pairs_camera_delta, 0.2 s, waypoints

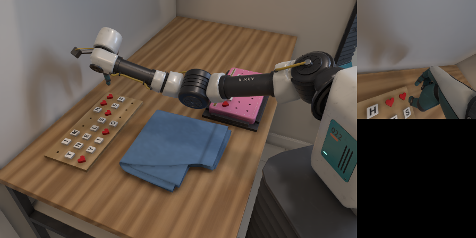R -269 -153 1115, 0 75 66, -36 -62 70, 18, tips 15 24 125, 15 70 126, 6 44 74, -10 40 66, -22 39 60. Base. Camera 710, 0 -76 -65

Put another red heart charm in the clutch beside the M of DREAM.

position x=+1 y=+10 z=+9 grip=-1 thumb thumb_x=+0 thumb_y=+0 thumb_z=+0 index index_x=+0 index_y=+0 index_z=+0 middle middle_x=+0 middle_y=+0 middle_z=+0 ring ring_x=+0 ring_y=+0 ring_z=+0 little little_x=+0 little_y=+0 little_z=+0 | base forward=+0 left=+0 turn_left=+0.0
